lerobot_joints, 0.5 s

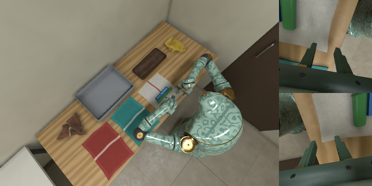R joints 117 30 -76 130 -121 124 -33, 419 -91 55, 0 0 -100, 100 2 0, 42. L joints 118 37 -77 134 -120 124 -34, 413 126 50, 0 2 -100, -100 0 0, 42. Torso joints 90. Base. Camera 379 428 1180, 25 -22 -94, -72 -70 -2
{"right_j1.pos": 117.3, "right_j2.pos": 30.2, "right_j3.pos": -76.4, "right_j4.pos": 130.0, "right_j5.pos": -120.7, "right_j6.pos": 123.8, "right_j7.pos": -33.0, "right_grip.pos": 39, "left_j1.pos": 117.8, "left_j2.pos": 37.0, "left_j3.pos": -77.2, "left_j4.pos": 134.3, "left_j5.pos": -119.8, "left_j6.pos": 123.9, "left_j7.pos": -34.2, "left_grip.pos": 38, "t1.pos": 89.6, "forward.pos": 0.0, "left.pos": 0.0, "turn_left.pos": 0.0}

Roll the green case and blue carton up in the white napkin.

{"right_j1.pos": 114.0, "right_j2.pos": 30.3, "right_j3.pos": -78.9, "right_j4.pos": 131.9, "right_j5.pos": -123.9, "right_j6.pos": 121.3, "right_j7.pos": -30.5, "right_grip.pos": 39, "left_j1.pos": 115.2, "left_j2.pos": 37.4, "left_j3.pos": -79.5, "left_j4.pos": 135.1, "left_j5.pos": -122.7, "left_j6.pos": 121.7, "left_j7.pos": -33.1, "left_grip.pos": 38, "t1.pos": 89.6, "forward.pos": 0.0, "left.pos": 0.0, "turn_left.pos": 0.0}
